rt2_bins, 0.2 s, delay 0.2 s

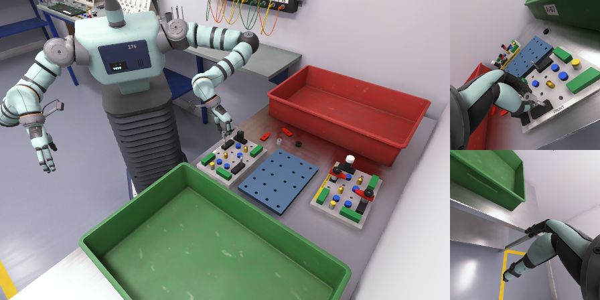R 509 -291 192, 0 0 -100, 100 0 0, 81, tips 13 -10 103, 18 89 104, 3 90 105. L 474 299 102, 0 1 -100, -80 -60 0, 12, tips 12 -27 104, 20 -52 105, 6 -52 105. Base. Camera 1290 37 783, -71 23 -67, 33 94 -3

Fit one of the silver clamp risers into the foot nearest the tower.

0 128 128 128 128 128 128 0 128 128 128 128 128 128 128 128 128 128 128 124 128 128 128 255 128 128 128 128 128 128 128 128 128 128 128 128
